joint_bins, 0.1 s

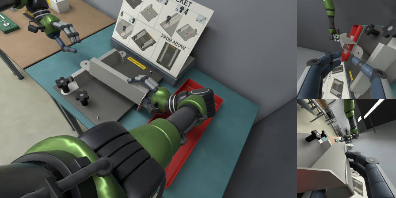R joints 11 22 49 49 -101 -96, 529 -87 147, 0 100 6, 38 -5 93, 0, tips 0 -4 142, 12 5 144, -12 3 143. L joints 20 20 64 33 -107 -100, 530 189 155, -1 -98 -21, -26 21 -94, 25, tips 0 22 145, 12 -21 147, -12 -21 146. Torso joints 844. Base. Camera 237 -289 568, 52 23 -82, 55 -83 12

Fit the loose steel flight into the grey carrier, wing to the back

128 128 128 128 128 128 0 128 128 128 128 128 128 128 128 128 123 125 134 130 129 134 51 128 128 128 128 128 128 128 128 128 128 128 128 128
